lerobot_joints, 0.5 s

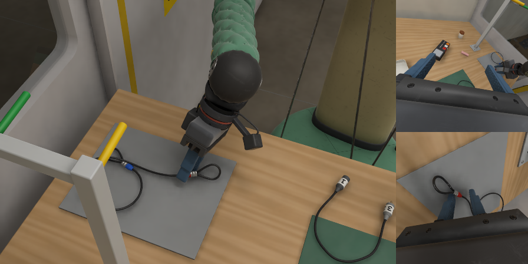R joints 10 14 -23 107 -4 -91 113, 729 -184 29, 45 -18 -88, 89 5 45, 32. L joints 31 63 -53 123 26 -25 -132, 723 228 242, 74 -55 -39, -54 -83 16, 110. Torso joints 885. Base. Camera 1158 89 765, -54 -32 -77, -51 86 0
{"right_j1.pos": 10.2, "right_j2.pos": 13.8, "right_j3.pos": -22.5, "right_j4.pos": 107.5, "right_j5.pos": -3.8, "right_j6.pos": -90.6, "right_j7.pos": 112.5, "right_grip.pos": 29, "left_j1.pos": 31.1, "left_j2.pos": 63.3, "left_j3.pos": -52.8, "left_j4.pos": 122.9, "left_j5.pos": 26.1, "left_j6.pos": -24.9, "left_j7.pos": -131.9, "left_grip.pos": 100, "t1.pos": 885.2, "forward.pos": 0.0, "left.pos": 0.0, "turn_left.pos": 0.0}

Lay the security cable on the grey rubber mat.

{"right_j1.pos": 10.1, "right_j2.pos": 13.7, "right_j3.pos": -22.4, "right_j4.pos": 109.6, "right_j5.pos": -4.0, "right_j6.pos": -92.6, "right_j7.pos": 112.3, "right_grip.pos": 29, "left_j1.pos": 31.1, "left_j2.pos": 63.3, "left_j3.pos": -52.8, "left_j4.pos": 122.9, "left_j5.pos": 26.0, "left_j6.pos": -24.9, "left_j7.pos": -131.8, "left_grip.pos": 100, "t1.pos": 885.2, "forward.pos": 0.0, "left.pos": 0.0, "turn_left.pos": 0.0}
